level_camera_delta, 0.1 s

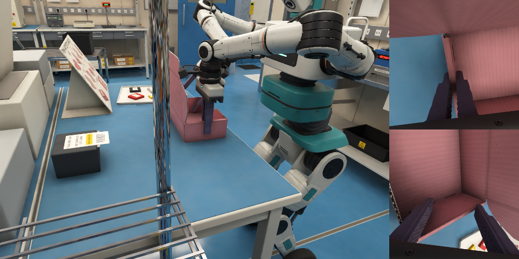R -23 369 986, -63 78 0, -78 -62 -4, 76. L 51 388 783, -1 100 1, -30 -2 95, 9. Base. Camera 431, 1 45 89, 100 -3 0

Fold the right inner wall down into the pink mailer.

R499517509506500497498 L502507494498501499497 B500500500
